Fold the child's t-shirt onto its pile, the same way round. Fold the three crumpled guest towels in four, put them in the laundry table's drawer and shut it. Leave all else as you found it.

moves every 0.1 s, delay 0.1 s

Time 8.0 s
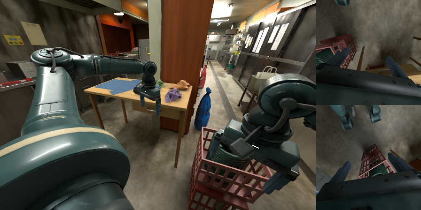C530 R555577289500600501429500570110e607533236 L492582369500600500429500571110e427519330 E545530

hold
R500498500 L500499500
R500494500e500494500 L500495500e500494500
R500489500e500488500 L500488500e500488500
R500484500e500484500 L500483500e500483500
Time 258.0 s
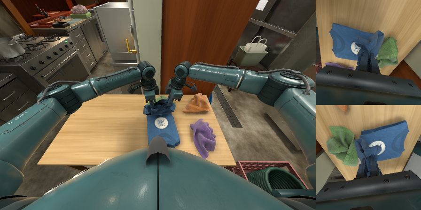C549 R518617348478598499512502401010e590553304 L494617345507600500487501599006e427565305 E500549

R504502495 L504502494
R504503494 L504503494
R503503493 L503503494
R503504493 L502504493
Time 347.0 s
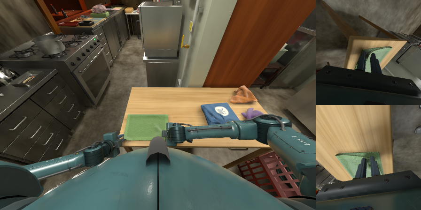C549 R516651319487590543494542410018e595583289 L451651313516572567486434574018e380583244 E500549

R500499495500500500507 L500499496500500500507
R500499495 L500498497
R500499496500500500507 L500498497500500500506
R500499496 L500499496
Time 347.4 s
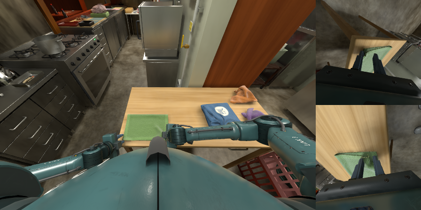C549 R516651317487590543494542410031e595584289 L450650312515572567486434574032e380582243 E500549

R500499496 L500499496
hold
R500500499 L500500499
R500499497 L500499497
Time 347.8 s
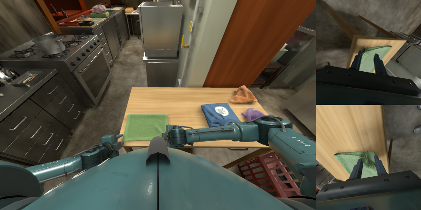C549 R516651315487590543494542410034e595584288 L450650311516572568486434574033e380582243 E500549

R500497494 L500497494
R500493493 L500493493
R500490493 L500490493
R500486494 L500487493
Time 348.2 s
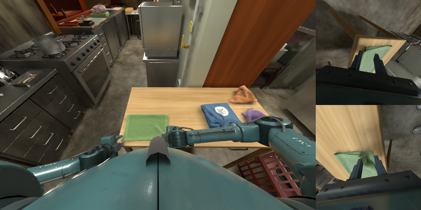C549 R515648313487590543494542410034e596584288 L451648308516572567486434574033e378580241 E500549

R500483493 L500483493
R501480493 L500479493
R501479493e502491505 L500479494
R500487496 L500487496
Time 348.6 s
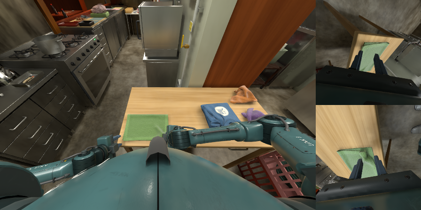C549 R516641310487590543494542410034e597581289 L451640305516572568486434574033e376576241 E500549

R500496499 L500495499
hold
hold
hold
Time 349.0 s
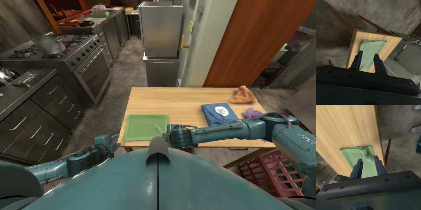C549 R516638309487590543494542410034e597580290 L451637304516572568486434574033e376575241 E500549

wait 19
R501502501498499503500
R503504502495498506500
R505506503493497508500
R505506503493497510500
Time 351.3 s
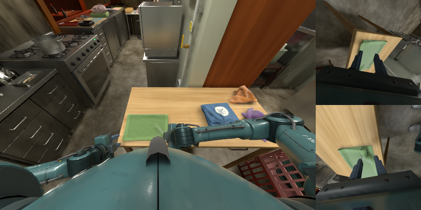C549 R517640310481591538494537407034e602578287 L451637304516572568486434574033e376575241 E500549

R505507503492496511500
R506508503491496512500
R506507503491496513500
R507508503490496513500
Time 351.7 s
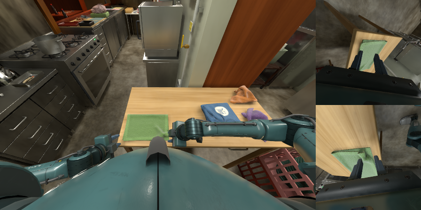C549 R519643311464590525494524403034e611575282 L451637304516572568486434574033e376575241 E500549

R507508504490496512500
R506507504491496512500
R505507503492496511500
R505506503492497510500
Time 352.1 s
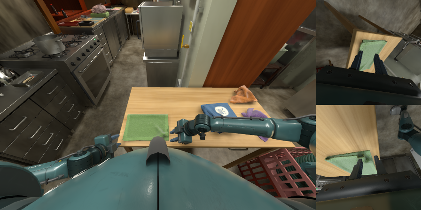C549 R522646313446584509497509400034e615571280 L451637304516572568486434574033e376575240 E500549

R505505502493497509500
R504505501495498508500
hold
R500500500499499501500
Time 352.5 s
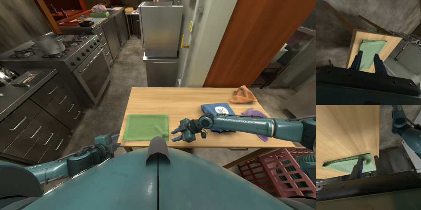C549 R524648314436577500500500400034e616572278 L450637304516572568486434574033e376575241 E500549

hold
hold
R499504501
R498507502
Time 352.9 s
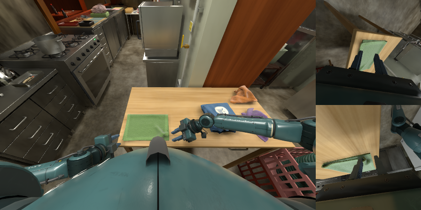C549 R524648314436577499501500400034e615573278 L451637304516572568486434574033e376575241 E500549

R497508503
R496507503
R495506502500501500500e495501505
R494504502
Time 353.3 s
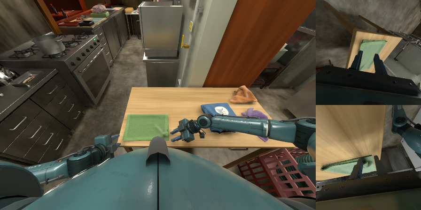C549 R522652315436577499501500400034e613574280 L451637304516572568486434574033e376575241 E500549

R492502501
R491501500
R492501500
R493500499
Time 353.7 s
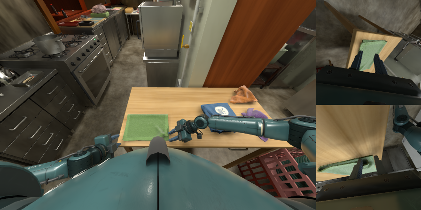C549 R519653315436577500500500400034e611575282 L451637304516572568486434574033e376575241 E500549

R495500497
R497499495
R499498493
R500497492
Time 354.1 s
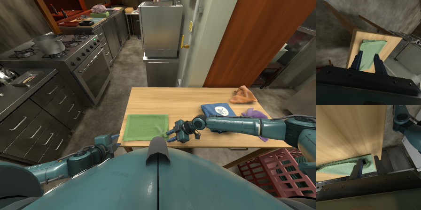C549 R517652314436577500500500400034e611575282 L451637304516572568486434574033e376575241 E500549

R500498491
R499498489
R500499487
R501499487
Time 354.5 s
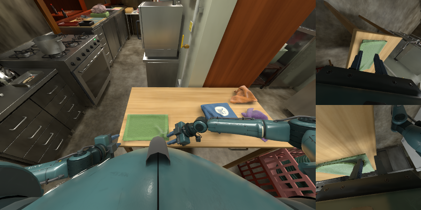C549 R517651309436577500500500400034e612575280 L451637304516572568486434574033e376575241 E500549

R502499487
R502499488
R502498491
R503496494
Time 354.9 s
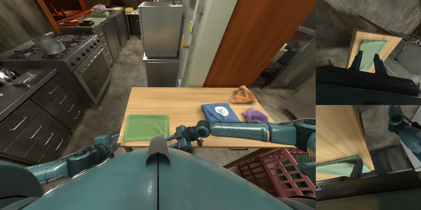C549 R518651304436577500500500400034e615574278 L451637304516572568486434574033e376575241 E500549

R504494495
R505493497
R506492498
R506492498
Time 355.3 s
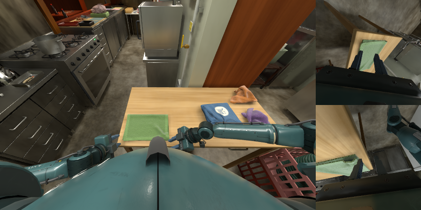C549 R520648302436577500500500400034e617572276 L451637304516572568486434574033e376575241 E500549

R506493498
R505494499e504492500
R503496500e502494501
hold
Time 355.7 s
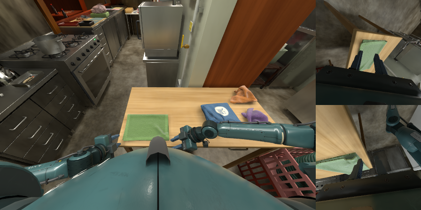C549 R522645302436577500500500400034e619569276 L451637304516572568486434574033e376575241 E500549

hold
hold
R500498501499503499500 L504497506498502502500
R501497502498506498500 L508494512497505504500
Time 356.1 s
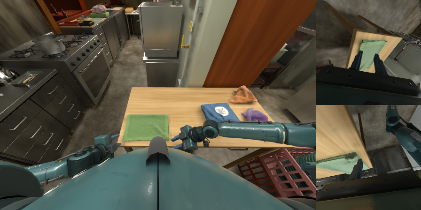C549 R522645302436577501498499400034e619569276 L451637305515573567488435575033e376575242 E500549

R501497503497507497500 L510492515497507505500
R501496503497508497500 L510492516496508505503
R501495503497509497500 L512491517496509505500
R502495502497510496500 L513490518496509506500
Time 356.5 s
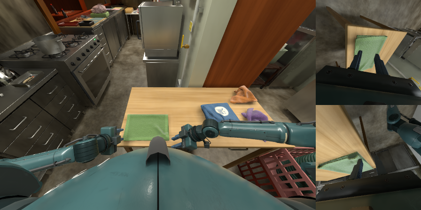C549 R523643303440580505486495401034e620569275 L456633312517578560502439579036e379578249 E500549

R501495502496510496500 L515489519495510507500
R501495503496511496500 L516489519495510507500
R501495503496512496500 L517490520495511507500
R501494504496512495500 L518490520495511507503
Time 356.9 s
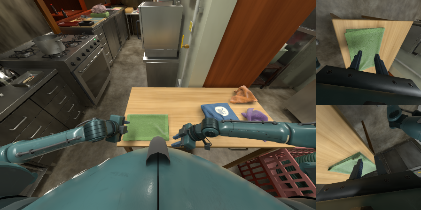C549 R523641304446584510469491406034e619570275 L463629321517584551521446582036e385580262 E500549

R502494504495512495500 L519491519495512508500
R502493504495513495503 L520492519494512508500
R502493504495514495500 L521493518494512508500
R501493504495514495500 L522495516494513508500
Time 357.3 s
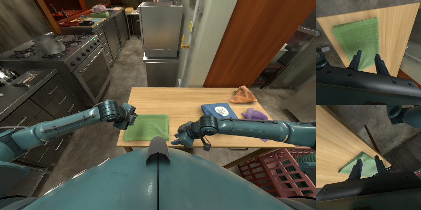C549 R524638306455588513449487415037e618570277 L472625329515590540542457580039e395581277 E500549

R502494503495513495500 L523498514495514508500
R502493504495514495500 L523499513496514507500
R502493504495514495500 L524500512496514506500
R501493504495514494500 L525500512496515505500
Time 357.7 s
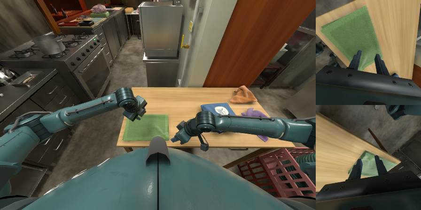C549 R525635308465593514432485429037e615571279 L482624335513595530562469572039e407580289 E500549

R502493504495514494500 L526500512496516504500
R502493504495514495500 L526500511496516504500
R502493504495514495500e492497511 L526500511496515505500
R502494503495513495500 L526500511496515505500
